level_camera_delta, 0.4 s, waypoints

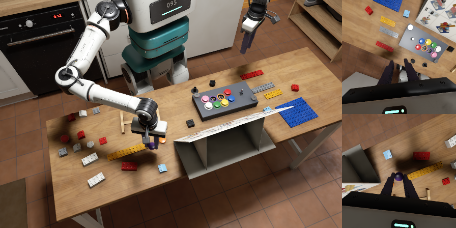R -87 968 491, 0 100 -1, -98 0 18, 31. L 336 813 903, 0 100 0, -61 0 -80, 37. Base. Camera 1046, -1 83 55, 100 1 0

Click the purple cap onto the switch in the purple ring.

R583493618501449500470 L500500500 B500500500
